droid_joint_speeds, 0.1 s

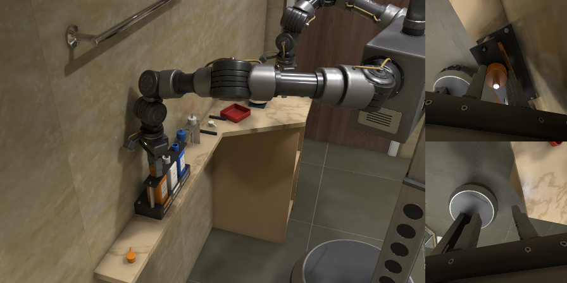R joints 108 4 -107 103 -71 14 -35, 467 -29 1012, 0 0 -100, 69 -73 0, 52. L joints 104 48 -132 54 -69 26 -13, 565 597 962, 0 0 -100, 94 -35 0, 33. Torso joints 768. Base. Camera -191 1318 1743, 50 -67 -55, -80 -60 0

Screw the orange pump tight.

[0.00, 0.00, 0.00, 0.01, 0.00, 0.00, 0.00, 0.53, -0.04, 0.01, 0.12, -0.03, -0.08, -0.07, 0.38, 0.57, 0.000, 0.000, 0.000, 0.00]
